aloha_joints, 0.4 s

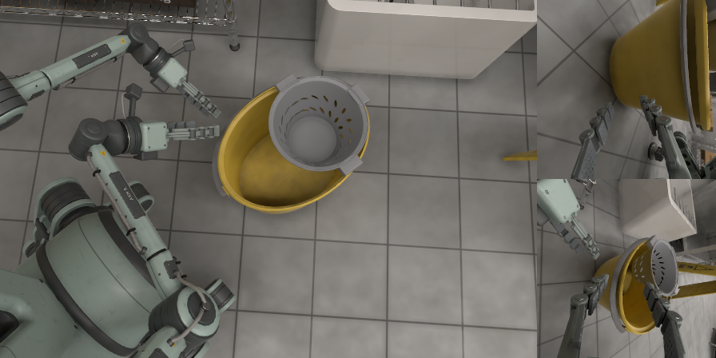R joints 34 -6 -83 79 -13 -96 42, 500 128 331, 70 -20 -69, 37 -73 58, 67. L joints 28 19 -14 30 -97 69 -28, 564 209 168, 18 -75 -64, 10 -64 77, 50. Torso joints 46. Camera 417 -184 1209, 13 15 -98, 75 -66 0
[0.485, 0.337, -0.243, 0.527, -1.691, 1.205, -0.483, 0.43, 0.587, -0.106, -1.457, 1.387, -0.235, -1.673, 0.741, 0.58, 0.046]

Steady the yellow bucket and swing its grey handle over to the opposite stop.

done
